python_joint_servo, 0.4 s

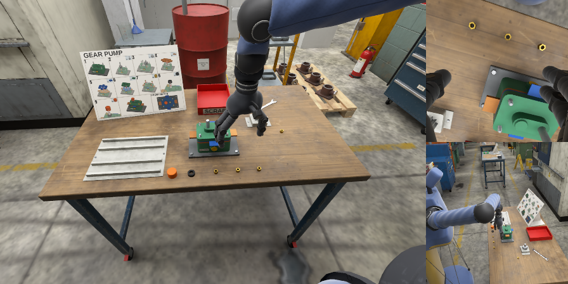R joints 124 44 -119 128 -72 16 76, 600 -218 125, 0 0 -100, -8 100 0, 128, tips 0 -76 177, 15 73 179, -15 75 179. Torso joints 649. Base. Head -12 45. Camera 135 -23 587, 69 -15 -71, -21 -98 0
arm.servo_j([2.167, 0.760, -2.077, 2.241, -1.253, 0.284, 1.334])
arm.gripper.move(0.128)
arm.move_thumb(0.000, -0.076, 0.177)
arm.move_index(0.015, 0.073, 0.179)
arm.move_middle(-0.015, 0.075, 0.179)
torso.move(0.649)
base.move(0.000, 0.000, 0.000)
head.move(-0.213, 0.779)

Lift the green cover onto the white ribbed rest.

arm.servo_j([2.112, 0.605, -2.042, 2.048, -1.237, 0.318, 1.500])
arm.gripper.move(0.143)
arm.move_thumb(0.000, -0.082, 0.177)
arm.move_index(0.015, 0.082, 0.178)
arm.move_middle(-0.015, 0.082, 0.178)
